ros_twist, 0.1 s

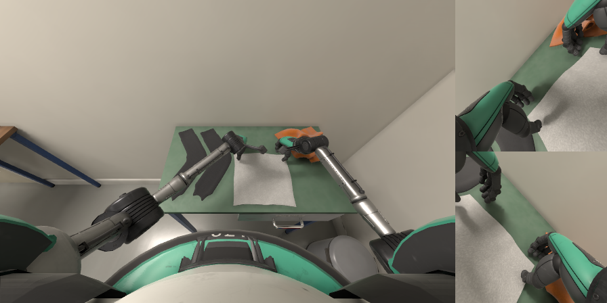R 499 -255 823, -2 -1 -100, 97 24 -2, 39, tips 15 20 124, 21 75 125, 4 75 125, -12 76 122, -27 78 109. L 502 -60 830, -1 1 -100, -96 28 1, 43, tips 15 -18 124, 21 -76 125, 4 -75 126, -12 -76 122, -28 -78 109. Base. Head 0 53. Camera 84 0 1420, 59 0 -81, 0 -100 0

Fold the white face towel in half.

right_twist: {linear: {x: 0.000, y: 0.000, z: 0.000}, angular: {x: 0.00, y: 0.00, z: 0.00}}
right_gripper: {position: 0.042}
right_thumb: {thumb_x: 0.000, thumb_y: 0.000, thumb_z: 0.000}
right_index: {index_x: 0.000, index_y: 0.000, index_z: 0.000}
right_middle: {middle_x: 0.000, middle_y: 0.000, middle_z: 0.000}
right_ring: {ring_x: 0.000, ring_y: 0.000, ring_z: 0.000}
right_little: {little_x: 0.000, little_y: 0.000, little_z: 0.000}
left_twist: {linear: {x: -0.005, y: -0.006, z: -0.001}, angular: {x: 0.03, y: 0.00, z: 0.06}}
left_gripper: {position: 0.043}
left_thumb: {thumb_x: 0.000, thumb_y: 0.000, thumb_z: 0.000}
left_index: {index_x: 0.000, index_y: 0.000, index_z: 0.000}
left_middle: {middle_x: 0.000, middle_y: 0.000, middle_z: 0.000}
left_ring: {ring_x: 0.000, ring_y: 0.000, ring_z: 0.000}
left_little: {little_x: 0.000, little_y: 0.000, little_z: 0.000}
cmd_vel: {linear: {x: 0.000, y: 0.000}, angular: {z: 0.00}}
head: {pan: 0.00, tilt: 0.00}
